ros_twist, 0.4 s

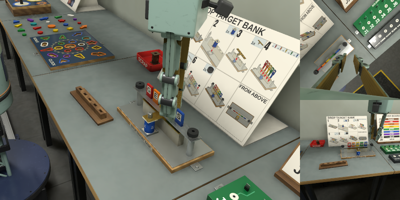R 396 -811 178, 1 -1 -100, -77 -63 0, 33. Base. Camera 81 -1218 506, 45 71 -54, 86 -51 6

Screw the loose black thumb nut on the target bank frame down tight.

twist: {linear: {x: -0.134, y: 0.036, z: 0.092}, angular: {x: 0.01, y: 0.00, z: 0.00}}
gripper: {position: 0.090}
cmd_vel: {linear: {x: 0.000, y: 0.000}, angular: {z: 0.000}}
